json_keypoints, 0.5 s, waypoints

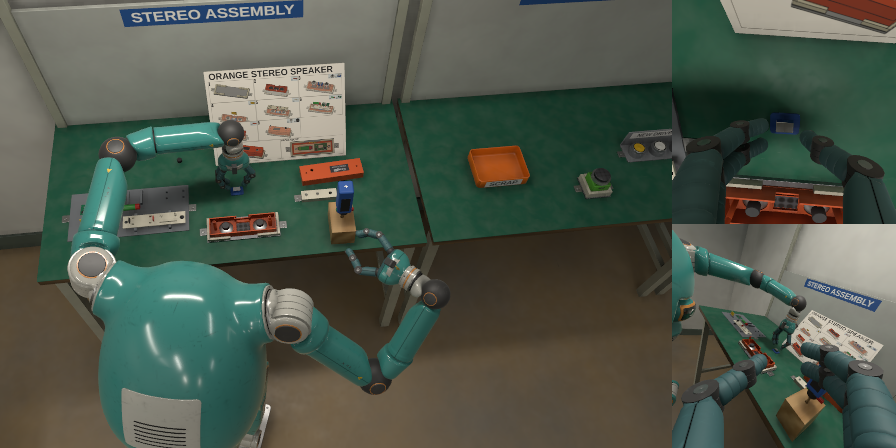R 291 -374 245, 48 87 -7, 80 -41 43, 35, tips 0 -26 145, 12 25 146, -12 25 146. L 552 17 46, -2 3 -100, 29 -96 -4, 33, tips 0 25 146, 12 -24 146, -12 -24 146. Base. Camera -468 -360 1591, 51 3 -86, 14 -99 5
{"right": {"points": [232.8, -478.4, 253.0, 268.9, -362.5, 232.9, 312.8, -384.9, 256.4], "thumb": [0.0, -26.5, 145.3], "index": [11.5, 25.2, 146.4], "middle": [-11.5, 25.2, 146.4]}, "left": {"points": [554.4, 12.8, 165.8, 560.1, -8.5, 45.0, 544.6, 41.7, 46.8], "thumb": [0.0, 25.4, 145.7], "index": [11.5, -24.2, 146.3], "middle": [-11.5, -24.4, 146.3]}, "base": [0.0, 0.0, 0.000]}

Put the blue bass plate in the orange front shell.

{"right": {"points": [232.8, -478.4, 253.0, 268.8, -362.4, 232.8, 312.9, -385.0, 256.5], "thumb": [0.0, -26.2, 145.5], "index": [11.5, 25.6, 146.5], "middle": [-11.5, 25.6, 146.5]}, "left": {"points": [554.1, 11.2, 141.9, 560.4, -9.5, 21.0, 544.7, 40.5, 23.0], "thumb": [0.0, 25.5, 145.7], "index": [11.5, -24.3, 146.3], "middle": [-11.5, -24.5, 146.2]}, "base": [0.1, 0.0, 0.000]}
